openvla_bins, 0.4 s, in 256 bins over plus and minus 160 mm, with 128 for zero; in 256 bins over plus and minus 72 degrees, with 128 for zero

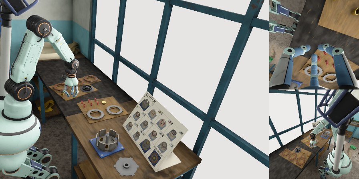R -470 38 1526, -15 87 47, 81 -17 57, 26, tips 0 -21 146, 18 10 147, -18 11 146. Base. Camera 922, 15 -87 -48

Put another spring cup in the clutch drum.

79 103 176 128 128 128 46 128 128 128 128 128 128 128 128 128 128 128 128
